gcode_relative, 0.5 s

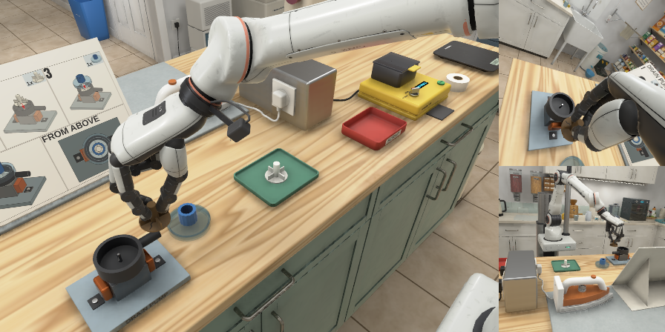R 619 276 157, 6 8 -100, 59 80 10, 4, tips 21 53 177, 34 79 179, 9 78 177, -14 58 83, -30 58 74. Base. Camera 176 494 617, 54 -55 -64, -72 -69 -2

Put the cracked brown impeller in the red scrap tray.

G91 G1 X-13.5 Y-121.3 Z-2.9 A0.0 B0.2 C-10.7 S0.0
M100 (ring) 0.2 1.8 -1.6
M100 (little) -0.4 0.5 -1.1
